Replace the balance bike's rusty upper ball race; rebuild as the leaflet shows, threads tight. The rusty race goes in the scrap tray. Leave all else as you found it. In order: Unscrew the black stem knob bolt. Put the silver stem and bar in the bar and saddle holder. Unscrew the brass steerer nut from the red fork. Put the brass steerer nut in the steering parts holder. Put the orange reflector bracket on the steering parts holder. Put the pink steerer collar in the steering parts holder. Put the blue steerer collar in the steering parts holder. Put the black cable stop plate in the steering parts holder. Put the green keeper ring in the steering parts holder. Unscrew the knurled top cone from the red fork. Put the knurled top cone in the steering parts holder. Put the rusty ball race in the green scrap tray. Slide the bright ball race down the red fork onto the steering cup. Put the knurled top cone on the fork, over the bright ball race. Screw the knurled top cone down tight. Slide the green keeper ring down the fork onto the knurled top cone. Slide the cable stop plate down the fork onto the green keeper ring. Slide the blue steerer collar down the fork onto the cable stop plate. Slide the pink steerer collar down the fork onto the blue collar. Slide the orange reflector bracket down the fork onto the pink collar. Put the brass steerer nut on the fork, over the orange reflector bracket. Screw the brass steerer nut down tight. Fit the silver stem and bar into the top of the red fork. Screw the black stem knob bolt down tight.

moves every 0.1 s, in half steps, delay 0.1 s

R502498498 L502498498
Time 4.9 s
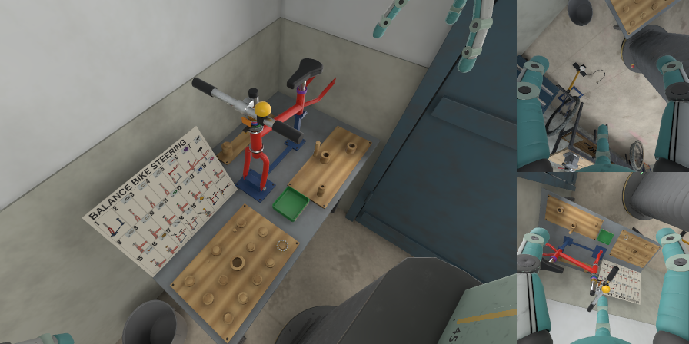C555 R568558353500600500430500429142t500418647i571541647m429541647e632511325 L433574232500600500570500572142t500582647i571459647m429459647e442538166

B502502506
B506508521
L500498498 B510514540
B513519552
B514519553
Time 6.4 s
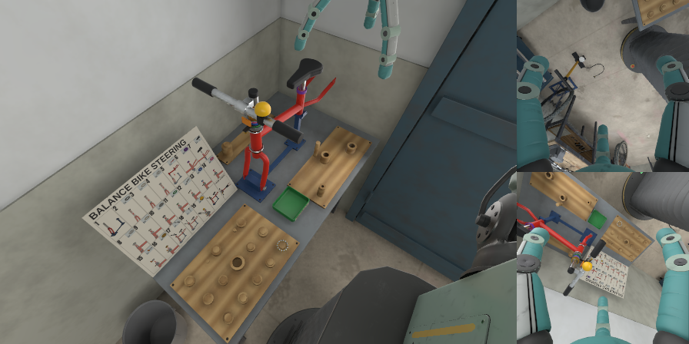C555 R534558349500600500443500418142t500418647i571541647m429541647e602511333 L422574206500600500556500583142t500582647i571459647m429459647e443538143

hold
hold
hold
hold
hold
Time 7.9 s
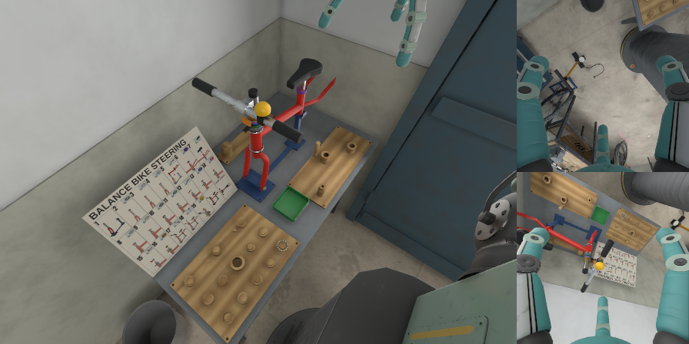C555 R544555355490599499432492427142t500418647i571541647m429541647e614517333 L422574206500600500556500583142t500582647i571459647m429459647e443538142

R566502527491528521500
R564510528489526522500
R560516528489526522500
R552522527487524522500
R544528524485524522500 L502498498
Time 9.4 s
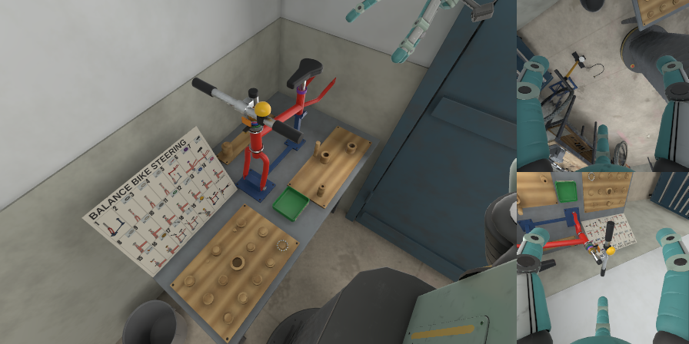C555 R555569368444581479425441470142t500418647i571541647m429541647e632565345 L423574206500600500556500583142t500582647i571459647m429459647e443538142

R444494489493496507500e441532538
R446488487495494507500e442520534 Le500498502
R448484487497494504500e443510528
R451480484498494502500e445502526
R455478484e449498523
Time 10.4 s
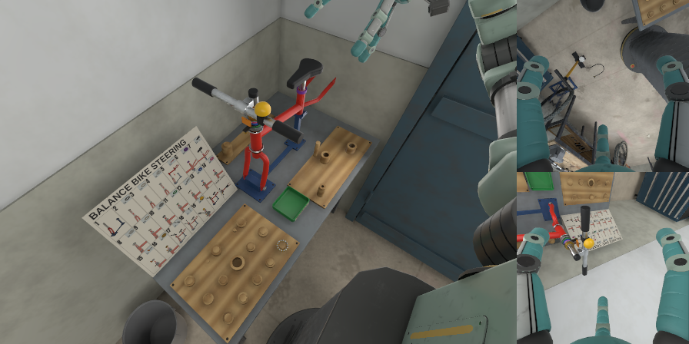C555 R535564364442577472431436468142t500418647i571541647m429541647e612570356 L423574206500600500556500583142t500582647i571459647m429459647e443538142

R495492495500500500500
hold
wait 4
R501496494
hold
hold
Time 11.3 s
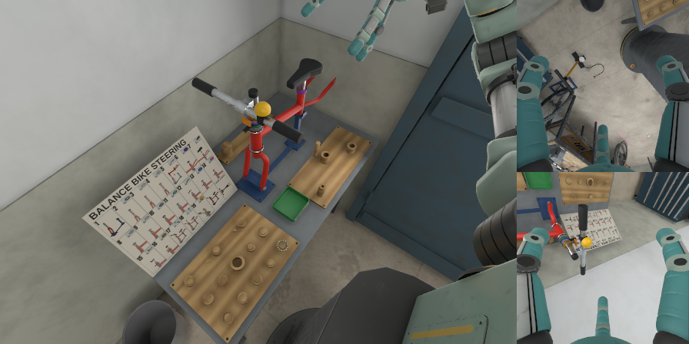C555 R534563363442577472431436467142t500418647i571541647m429541647e610570357 L423574206500600500556500583142t500582647i571459647m429459647e443538142

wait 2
R500498498
R492502499498500498500
R480508503495500495500e482496504
R466516505491500491500e467494510
R455522508488502489500e459494512
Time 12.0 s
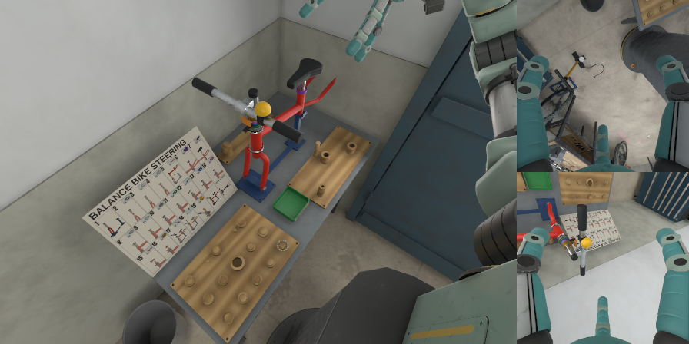C555 R533563363443577471430436468142t500418647i571541647m429541647e608570357 L423574206500600500556500583142t500582647i571459647m429459647e443538142

R441530510486504488500e446494515
R433538511486504484500e436490517
R425542510485506480500e427486516
R418546509487508476500e417478515
R416550509490510471500e411474512
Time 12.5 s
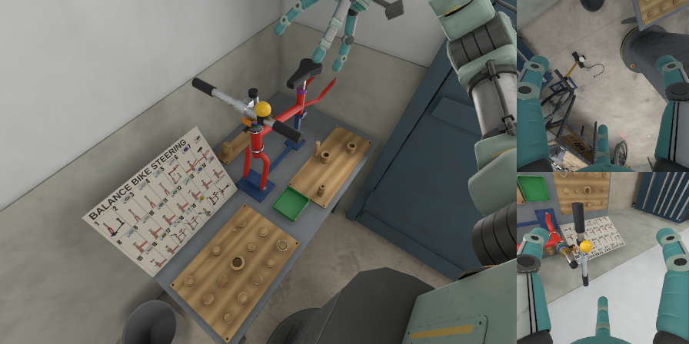C555 R520571366451579464423441476142t500418647i571541647m429541647e598568360 L423573206500600500556500583142t500582647i571459647m429459647e443538142

R416550509494512469500e404468509
R419550511497514466500e407462500
R425550514501516466500e405458497
R434546517507518465500e408454490
R442536522514520466500e409452486
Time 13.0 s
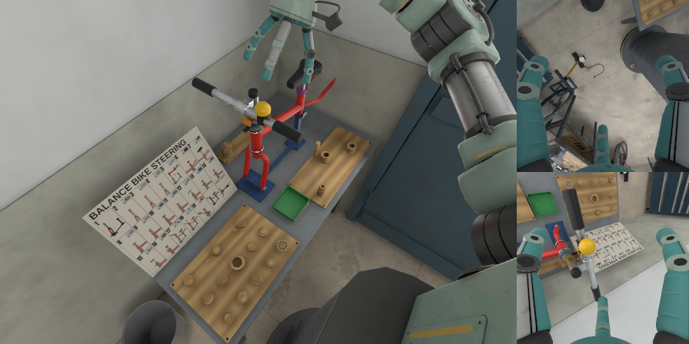C555 R503583369468587463409461486142t500418647i571541647m429541647e579561361 L423574206500600500556500583142t500582647i571459647m429459647e443538142

R453528526518522467500e417446481
R464520533520524469500e418452479
R475508538522524471500e426450474
R481500539525524474500e430454473
R489490538525522478500e440454472
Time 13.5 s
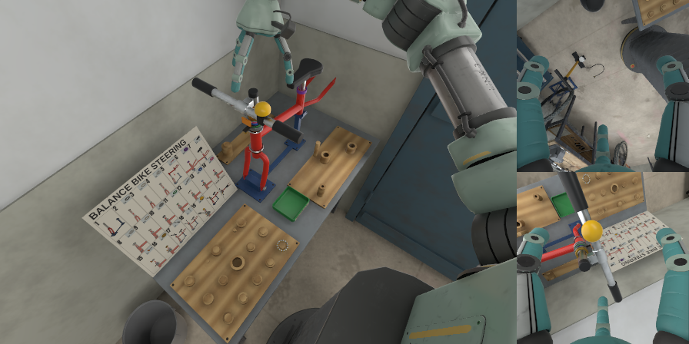C555 R493590376486596477401485499142t500418647i571541647m429541647e562550357 L423574206500600500556500583142t500582647i571459647m429459647e443538142

R495484535526520482500e448460475
R500480532522516485500e456466474
R501480526520514487500e461472477
R503484520515510492500e467480482
R504488512509506495500
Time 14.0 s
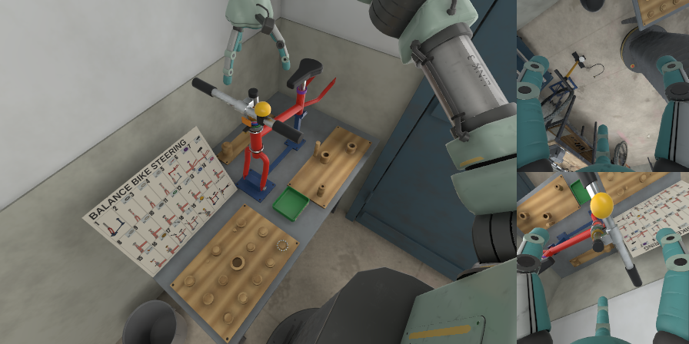C555 R491587384498600495401498512142t500418647i571541647m429541647e553541352 L423574206500600500556500583142t500582647i571459647m429459647e443538142

R503492506
R504494501502502500500
hold
R504498497
hold
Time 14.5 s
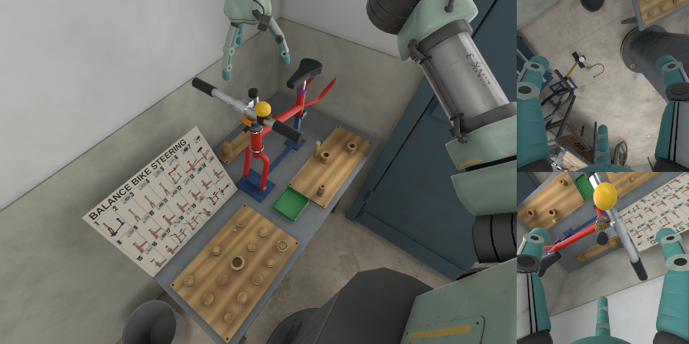C555 R491586386500600500401500515142t500418647i571541647m429541647e552539351 L422574206500600500556500583142t500582647i571459647m429459647e443538142

Rt500503500i497498500m503498500
R502504498t500512500i490494500m510494500
R502512498i490494500m510494500
R504518497t500510500i491495500m509495500
R504522497t500507499i491495499m509495499
R504522497t500506500i491495500m509495500
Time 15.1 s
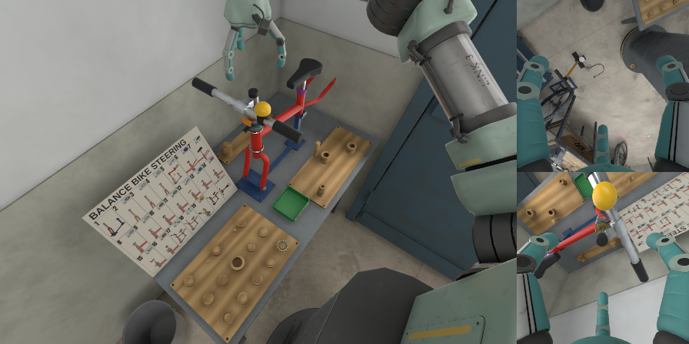C555 R491588386500600500401500515122t500431647i559534647m441534647e552540351 L422574206500600500556500583142t500582647i571459647m429459647e443538142

R504522497t500505500i491495500m510495500
R504522497t500506500i490494500m510494500
R504522497t500507500i490494500m510494500
R504522497t500508500i490494500m510494500
R504522497t500508500i490494500m510494500
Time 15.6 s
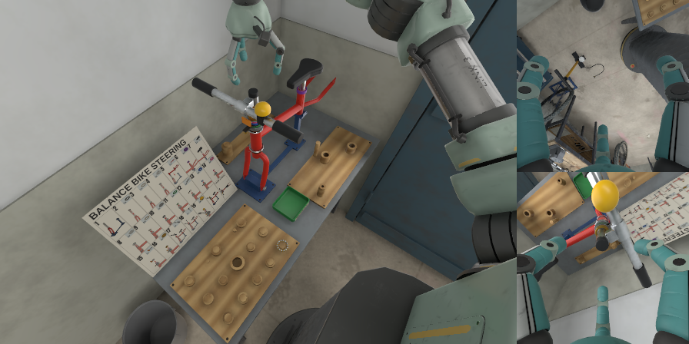C555 R491593386500600500401500515093t500441647i545526647m455526647e553543353 L423574206500600500556500583142t500582647i571459647m429459647e443538142

R504522497t500508500i490494500m510494500
R504522497t500508500i490494500m510494500
R502522498t500508500i489494500m511494500
R502522498t500511500i489494500m511494500
R502522498t500512500i489494500m511494500
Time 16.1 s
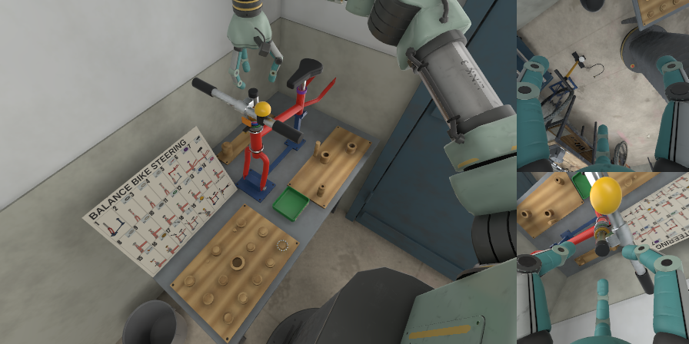C555 R491599386500600500401500515063t500453647i531518647m469518647e555546354 L423574206500600500556500583142t500582647i571459647m429459647e443538142

R504522497t500512500i495497500m505497500
R504520499t500512500i495497500m505497500
R504518499t500512500
R504512497t500503499i494497498m506497498
Rt500516494i478487489m522487489
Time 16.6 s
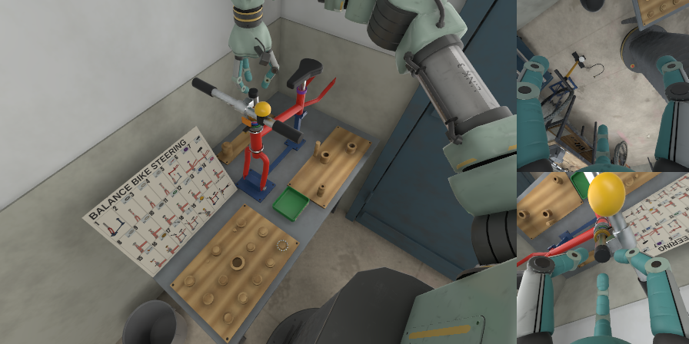C555 R491604386500600500401500515037t500471647i522513647m478513647e555549355 L423574206500600500556500583142t500582647i571459647m429459647e443538142

Rt500503499i498499499m502499499
Rt500515495i485491492m515491492
Rt500497503i511506505m489506505
Ri509505504m491505504
R502502500
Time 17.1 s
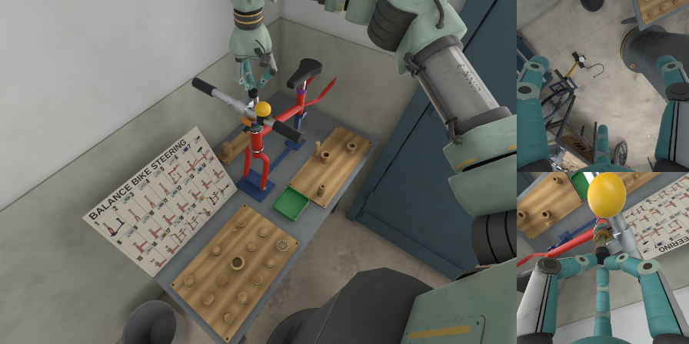C555 R491604386500600500401500515014t500481644i512507643m489507643e556549356 L423574206500600500556500583142t500582647i571459647m429459647e443538142

R502506500
R502510500
R502512500
R504512499
R504512499
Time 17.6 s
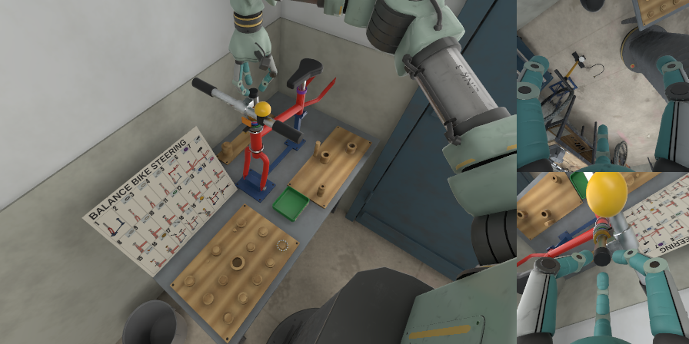C555 R491606387500600500401500515031t500476646i520512647m480512647e555550356 L422574206500600500556500583142t500582647i571459647m429459647e443538142

R504512499
R502512498
R502512498
R502512498
R504512497
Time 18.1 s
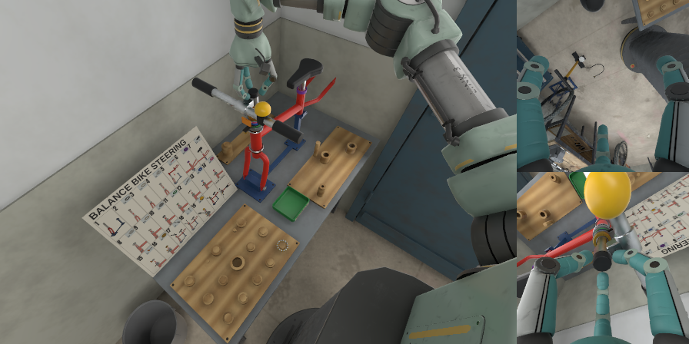C555 R491609387500600500401500515031t500476646i521512647m480512647e556552356 L423574206500600500556500583142t500582647i571459647m429459647e443538142

R504512497
R504498497
R504496499
hold
hold
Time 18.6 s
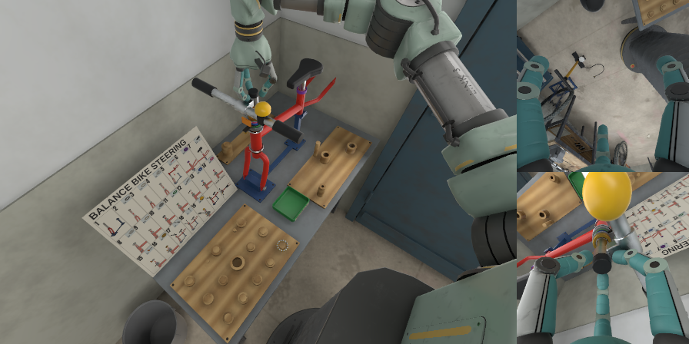C555 R491610386500600500401500515031t500476646i520512646m480512647e556553357 L423574206500600500556500583142t500582647i571459647m429459647e443538142

hold
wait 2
R505496493
R507494489t500504500i497498500m504498500
R507494489t500505500i496498500
Ri496498500m504497500
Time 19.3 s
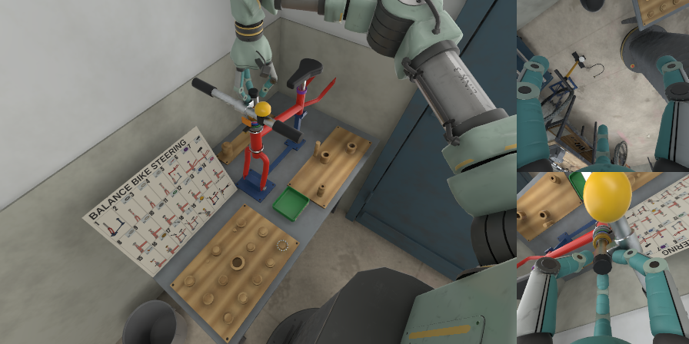C555 R491610386500600500401500515030t500477646i520512647m480512647e556553357 L423574206500600500556500583142t500582647i571459647m429459647e443538142

Rt500505500i496498500m500500499
Rt500505500i496498500
Rt500499500i496498500
Rt500502498i497498498m506496498
Rt500506497i493496496m512493496
Rm511494496
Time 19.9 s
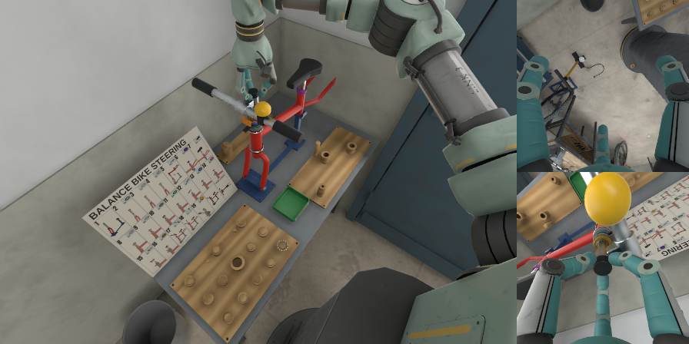C555 R492610385500600500401500515023t500482646i515509647m480512647e557552357 L423574206500600500556500583142t500582647i571459647m429459647e443538142

Rt500507498i492496496m511494496
Rt500507497i491496496m511494495
hold
Rm511493495
hold
Rt500505498i494497497m509495496
Rt500502499i498499499m503498499
Rt500499500i501500500m499500500
Rt500498500i502501500m498501500
Rt500497500i503502500m497502500
Rt500496500i503502500m497502500
Rt500497500
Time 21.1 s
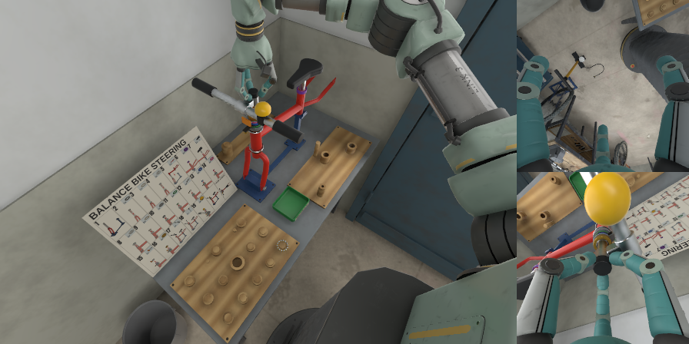C555 R492610385500600500401500515027t500480646i517510646m478513647e557552357 L423574206500600500556500583142t500582647i571459647m429459647e443538142

Rt500497500i503502500m501500500
Rm502499499
R502498502i502501500
R501498504t500504500i497498500m504497499
R501498504m510494500
Rt500505500i496498500
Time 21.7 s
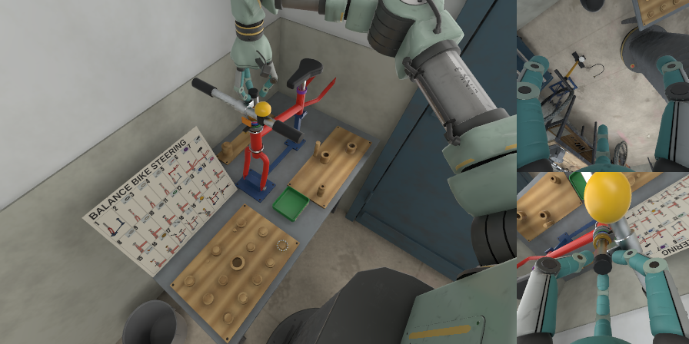C555 R491610386500600500401500515029t500478646i519511646m480512646e557553357 L423574206500600500556500583142t500582647i571459647m429459647e443538142

Rt500505500i496498500m504498500
Rt500501500i499500500
Rt500511495i486492493m515491491
Rt500519489i476486484m526484482
Rt500521488i475485483m528483481
Rt500520489
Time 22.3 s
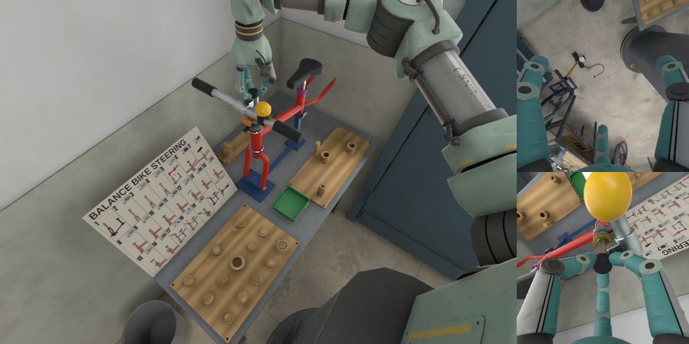C555 R491610386500600500401500515020t500482646i515509646m484509646e556553357 L422574206500600500556500583142t500582647i571459647m429459647e443538142

Rm526484482
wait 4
R504496497
hold
hold
R504494497500484500500
R504494497500468500500
R504494497500454500500
R504496497500452500500
R504496497500450500500
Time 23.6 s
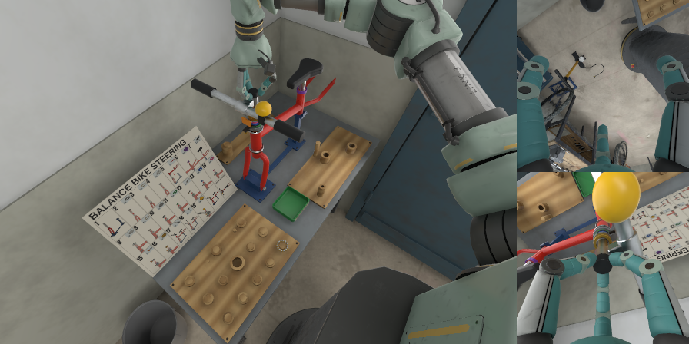C555 R491610386500600500400500500020t500482646i515509646m484509646e556552357 L422574206500600500556500583142t500582647i571459647m429459647e443538142

R504496497500452500500
R504496497500452500500
R504496497500452500500
R504496497500450500500
R504496499500454500500
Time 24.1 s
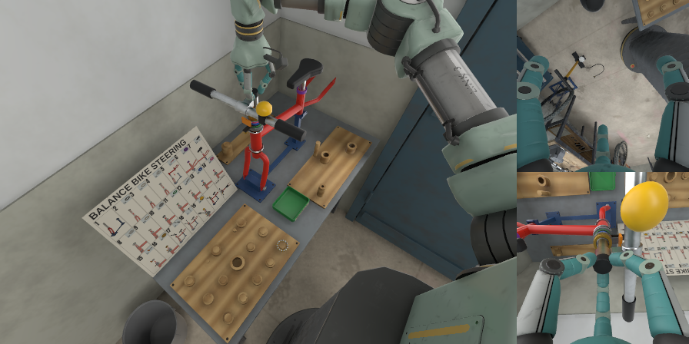C555 R491610386500600500405500468020t500482646i515509646m484509646e556552356 L422574206500600500556500583142t500582647i571459647m429459647e443538142

R504496499500468500500
hold
Rt500521489i475485483m528483481
Rt500523486i472483479m531481477
Rt500519490i476486484m526484483
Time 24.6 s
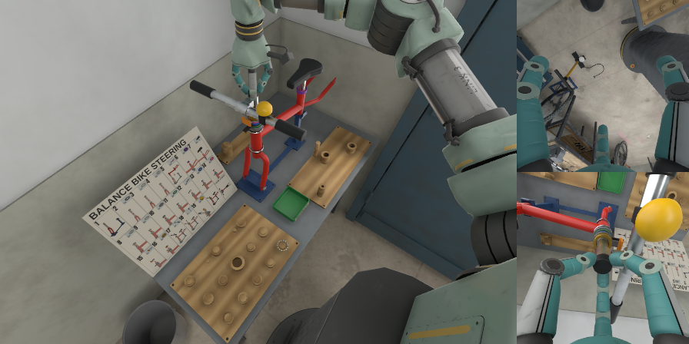C555 R491610386500600500416500445020t500482646i515509646m485509646e556551356 L422574206500600500556500583142t500582647i571459647m429459647e443538142

R504496497500498500500t500522488i473484481m528483480
R504496497500494500500t500521488
R504496497500488500500t500520489i475485482m527483481
R504496497500478500500t500515493i481489489m521487488
R504496497500466500500t500512494i485491491m517489490
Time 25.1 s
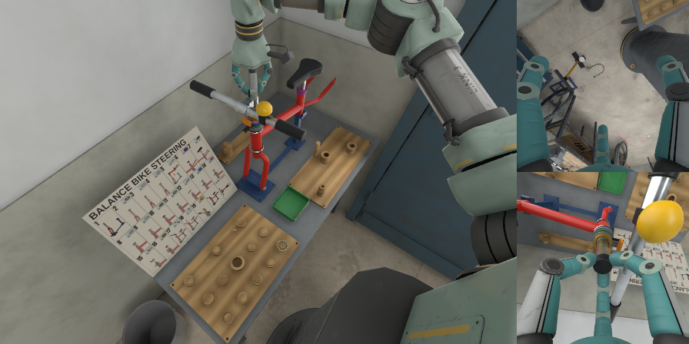C555 R491610386500600500418500443020t500482646i515509646m485509646e556551356 L422574206500600500556500583142t500582647i571459647m429459647e443538142

R504496497500446500500t500511495i485491492m516489491
R502496498500424500500i486491492m516490491
R502496500500400500500
R504496499500384500500i487492493
R504496499500372502500
